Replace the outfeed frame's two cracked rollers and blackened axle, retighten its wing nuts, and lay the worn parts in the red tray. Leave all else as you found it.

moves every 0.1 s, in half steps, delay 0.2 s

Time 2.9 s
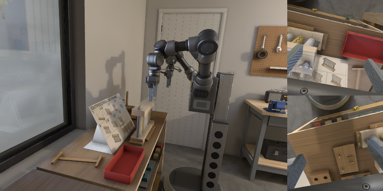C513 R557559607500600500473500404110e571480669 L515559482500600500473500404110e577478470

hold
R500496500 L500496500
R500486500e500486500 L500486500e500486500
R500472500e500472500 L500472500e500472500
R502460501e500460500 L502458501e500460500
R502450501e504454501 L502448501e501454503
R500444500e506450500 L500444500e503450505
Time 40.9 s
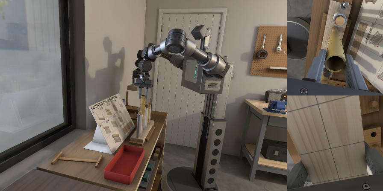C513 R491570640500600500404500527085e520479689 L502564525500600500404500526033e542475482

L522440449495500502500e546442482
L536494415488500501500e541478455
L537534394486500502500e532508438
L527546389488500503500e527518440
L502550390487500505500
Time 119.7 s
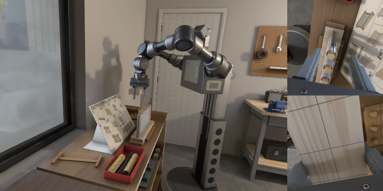C513 R497569594499600500403499524085e508477651 L494563495500600500404500527050e550474474

R514494440 L488468450
R514494440 L492480468
R513496439500502500500 L496490486
R512496440
R514496440
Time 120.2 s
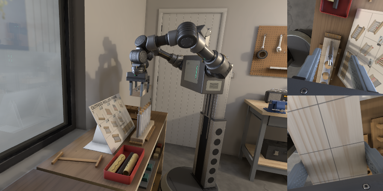C513 R500569579499600500403499525085e508477636 L491556484500600500404500527050e552471474

R514494440
R514494440
R514494437
R514494437499502502500
R514494440
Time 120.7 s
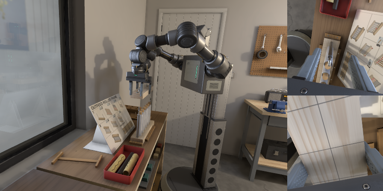C513 R503568563500600501403499525085e511479621 L491555484500600499404500527050e552471474

R513494441
R513496441
R513508443
R510520451
R508526468500502500500
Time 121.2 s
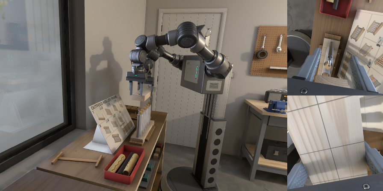C513 R506569548499600500403499526085e516481606 L491555484500600499404500527050e552471474

R503524486
R501516498
hold
hold
hold
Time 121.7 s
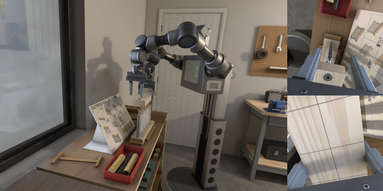C513 R507574544499600501404499527085e517485601 L491556484500600499404500527050e552471474

hold
R501498498
R502502501
R502506501498500499500
R502508501
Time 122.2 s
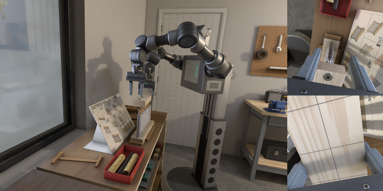C513 R507575544499600501404499527085e517485601 L491556484500600500404500527050e552471474

R502508501
R502508501
R502508501
R500506500
R500506500
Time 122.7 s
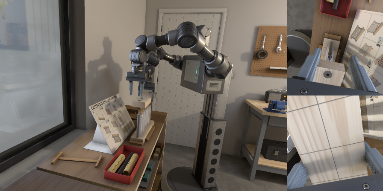C513 R507578544500600500404500527085e516487602 L491556484500600500404500527050e552471474

R502506501
R502508501
R502506501
R500506500
R502506501
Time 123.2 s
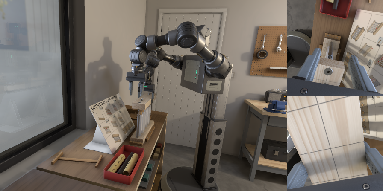C513 R507580544500600500404500527085e516489601 L491556484500600500404500527050e552471474

R502508501
R502508501
R500506500
R500506500
R502506501
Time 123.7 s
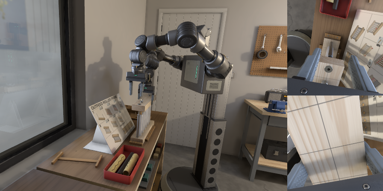C513 R507583544500600500404500527085e516491601 L491556484500600500404500527050e552471474

R502508501
R502506501
R502506501
R502506501
R502508501
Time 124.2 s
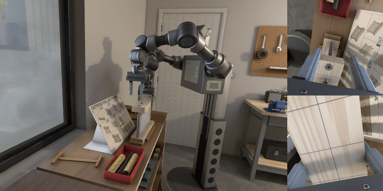C513 R507586544500600500404500527085e515493601 L491556484500600500404500527050e552471474

R500508500
R500506500
R500506500
R502506501
R502508501
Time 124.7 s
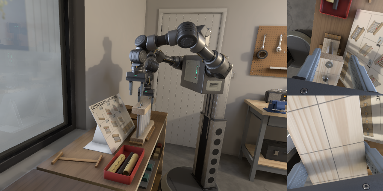C513 R507589543500600500404500527085e515495600 L491556484500600500404500527050e552471474

R502506501
R502506501
R500502500
R500500500
hold
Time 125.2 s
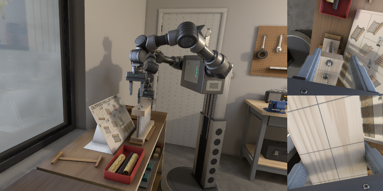C513 R507591544500600500404500527085e515497600 L491556484500600500404500527050e552471474

hold
R502500501500500500515
hold
hold
R499500502
hold
